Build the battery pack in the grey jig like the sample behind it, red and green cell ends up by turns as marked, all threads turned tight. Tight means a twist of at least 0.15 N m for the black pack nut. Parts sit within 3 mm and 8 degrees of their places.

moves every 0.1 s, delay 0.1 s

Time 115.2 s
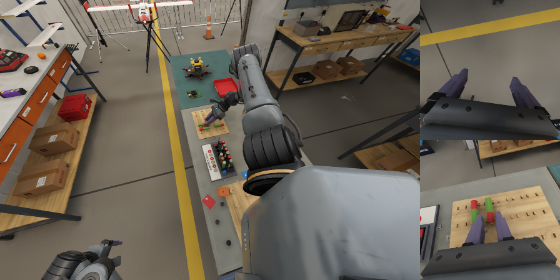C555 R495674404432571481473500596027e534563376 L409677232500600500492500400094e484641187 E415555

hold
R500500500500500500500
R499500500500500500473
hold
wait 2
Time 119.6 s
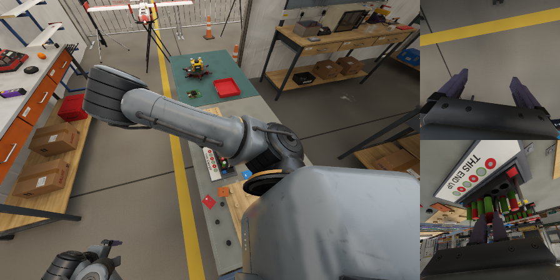C555 R514656344568571481526500596017e457545306 L409677232500600500492500400094e484641187 E415555

hold
R500504500
R500508501
R500511501
R500512500500500501500e497512502
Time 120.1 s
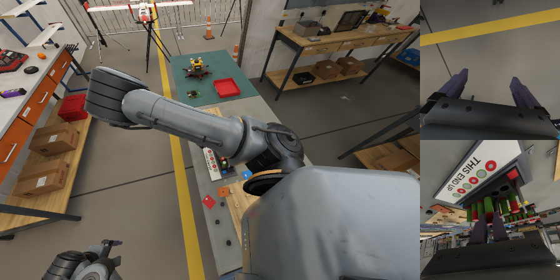C555 R514658344568571481526500596017e457548308 L409677232500600500492500400094e484641187 E415555

R500508500500500501500e497510499
hold
hold
hold
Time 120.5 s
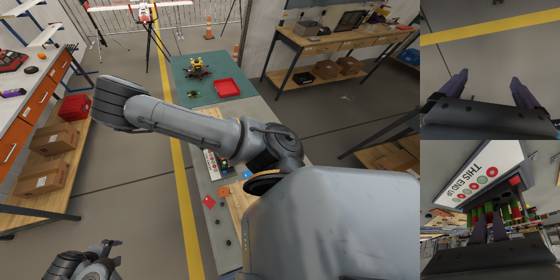C555 R514661344568571481526501596017e456550307 L409678232500600500492500400094e484641188 E415555

R500500500500500500510
R500500500500500500505
hold
hold
R496494502
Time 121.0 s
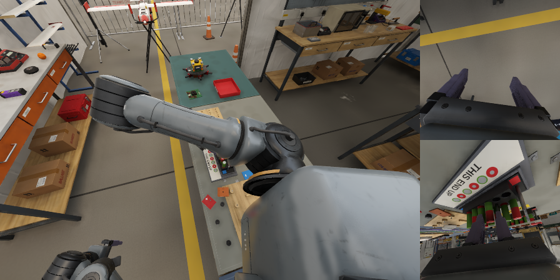C555 R514661344568571481526501596027e456550307 L409678232500600500492500400094e484641187 E415555

R489484504500500501500
R485480509499499505500
R487483516498498512500
R492490520497497516505
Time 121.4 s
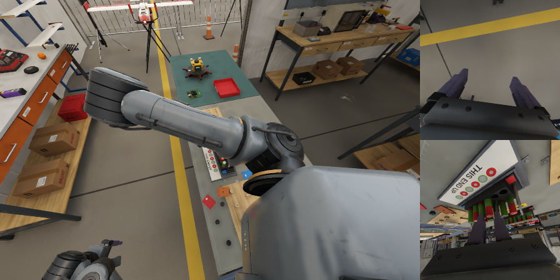C555 R509655347564575481525503597022e459542307 L409678231500600500492500400094e484641188 E415555

R496497521497497517500
R497501520497497518500
R497502519497496519500
R497503520498496518500e517488530
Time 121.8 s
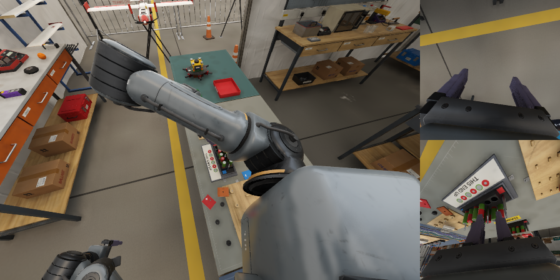C555 R507654356542588480518514597027e464536318 L409678232500600500492500400094e484641187 E415555

R498504520498496518500
R497504519499496518500
R497504520499496518500
R496505520499496518500
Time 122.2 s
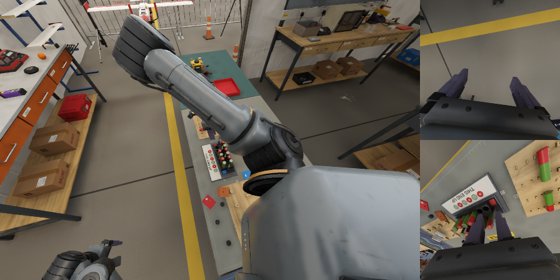C555 R506655365518596479507520598027e473533332 L409678232500600500492500400094e484641187 E415555

R497505520500496518500
R497505520500496519500
R497505519500496519500
R497505519501496518500
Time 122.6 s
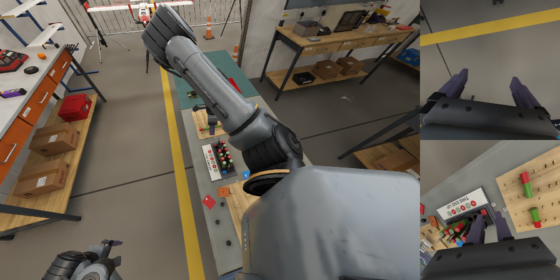C555 R504657373492597478495521598027e485534347 L409678232500600500492500400094e484641187 E415555

R497506520502497518500
R497506520502497518500
R497506520502496518500
R497507519502496518500
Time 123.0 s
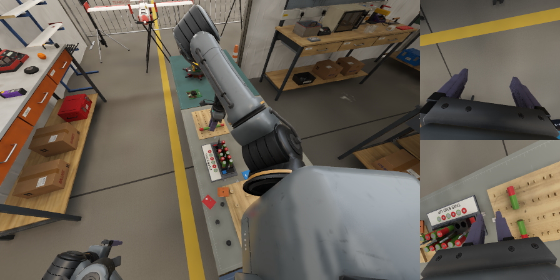C555 R503660382467592480484516597027e500539361 L409678232500600500492500400094e485641188 E415555

R498508520502497519500
R498509520503497519500
R497509519503497518500
R497508516503497515500e539523515
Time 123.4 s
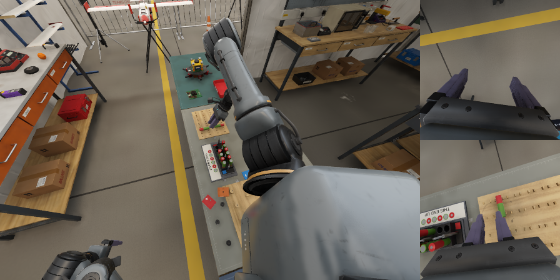C555 R502664391443580480475507597027e518550371 L409678232500600500492500400094e485641187 E415555

R499506512502498511500e532518510
R499503508501499507500e519511505
R500502504501500504500e512504502
hold
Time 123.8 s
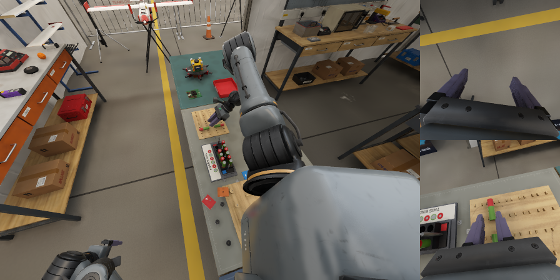C555 R501666396433571480472500596027e528555374 L409677232500600500492500400094e484641187 E415555

hold
hold
hold
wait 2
R496510499
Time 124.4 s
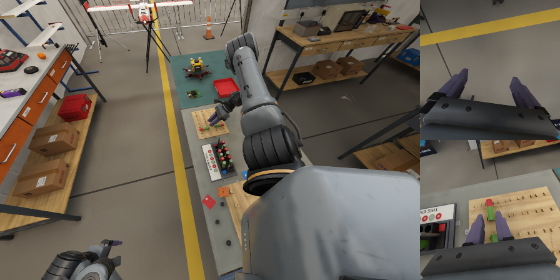C555 R501666396432571481473500596027e528555374 L409677232500600500492500400094e484641187 E415555

R492520498
R491521498
R492516498
R496509499
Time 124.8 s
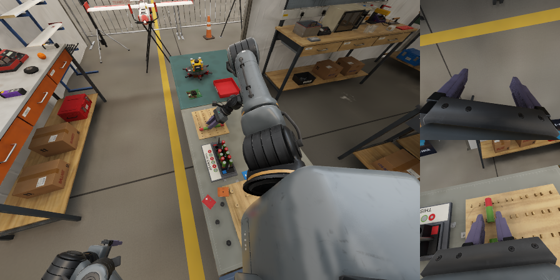C555 R498673395432571481472500596027e531560375 L409677231500600500492500400094e484641187 E415555

hold
hold
R500500500500500500473
hold
hold
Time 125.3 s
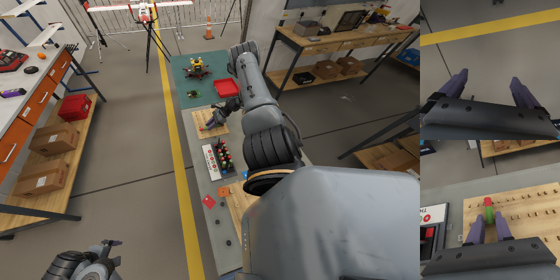C555 R498675395432571481472500596027e531560375 L409677232500600500492500400094e484641187 E415555

hold
hold
hold
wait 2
R500488500
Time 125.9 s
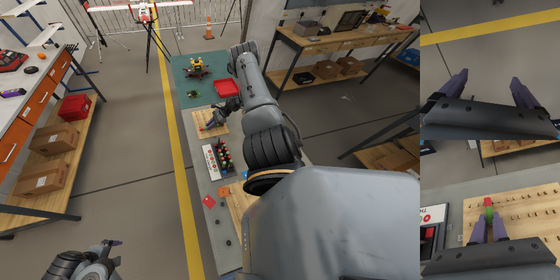C555 R498675395432571481472500596017e531560375 L409677232500600500492500400094e484641187 E415555

R500476499499500499500
R500473494497502493500
R502478488495504488500
R503486485494504485500
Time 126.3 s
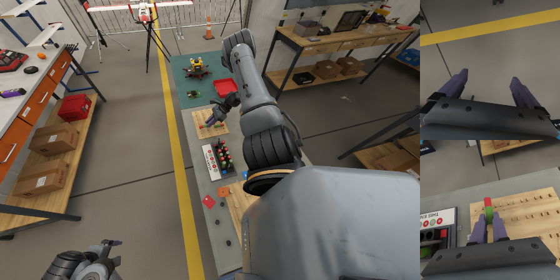C555 R498664392439576480476506597017e521549372 L409677232500600500492500400094e484641187 E415555

R504493484494504484500
R504496485494504484500
R504496485494504484500
R504496485495505483500
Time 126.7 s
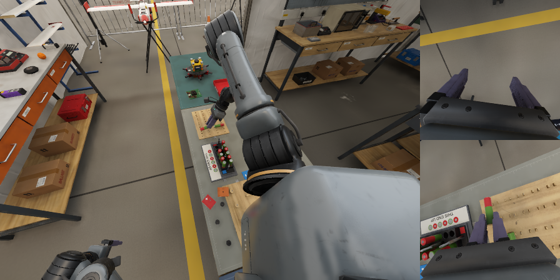C555 R500662386457587476485520597017e509539365 L409677232500600500492500400094e484641187 E415555

R504496485495505483500
R504495484495505484500
R504495485496505484500e478487481
R504495485497505483500e478489480
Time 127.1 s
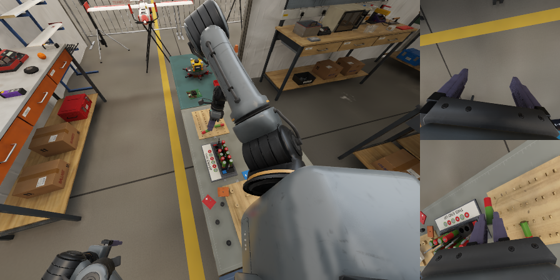C555 R502660379478594473500528596017e498533357 L409677232500600500492500400094e484641187 E415555

R504494485497505483500
R504494485497505484500
R505495485498505484500
R504494485498505483500
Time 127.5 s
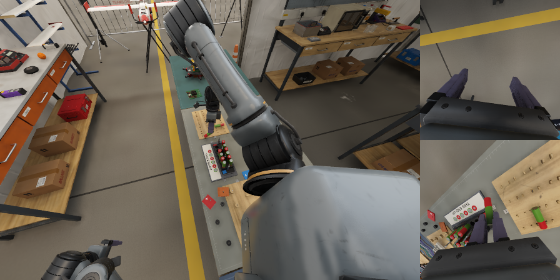C555 R504657372500595470514530594017e488530348 L409677232500600500492500400094e484641187 E415555

R504494485498506483500
R504494485499506483500
R504493485499505483500
R504493485500505483500
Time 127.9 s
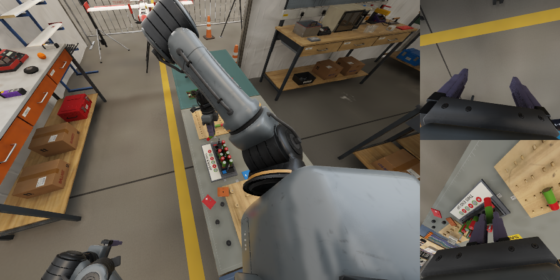C555 R506654365522592467530525592017e479530338 L409677232500600500492500400094e484641187 E415555

R504493485500505483500
R504493485500505483500
R504493486501505483500e488502485
R504493486501504483500
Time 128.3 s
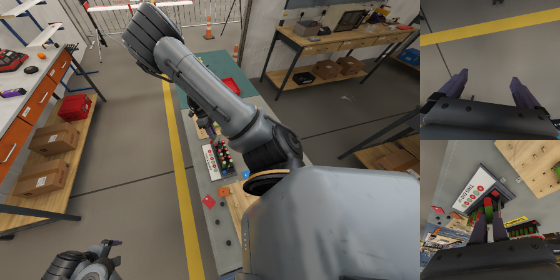C555 R508651360542584465544515589017e473531332 L408677234500600500491500400094e483641189 E415555

R504493485501504484500
R506499484502504484500
R508506485501503486500
R509512489500502491500
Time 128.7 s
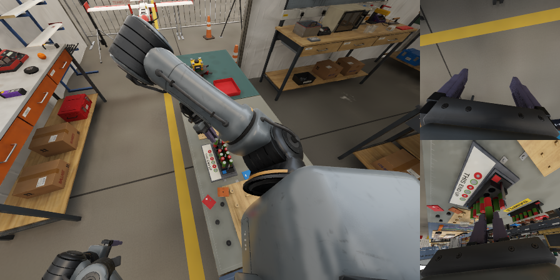C555 R510651352559572465550502587017e467536325 L409678231500600500492500400094e484641187 E415555

R508515493
R505511497
R502505499
R500502499
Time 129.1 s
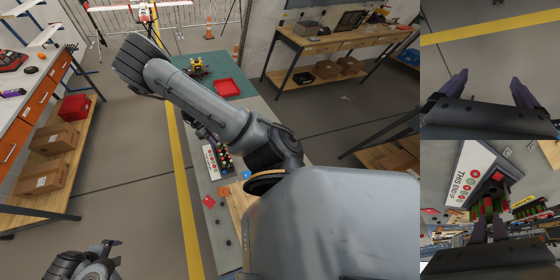C555 R513656350561571464550500586017e466540327 L409678232500600500492500400094e484641187 E415555

hold
R500500500
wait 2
R500501500501500499500
R500503500501500498500
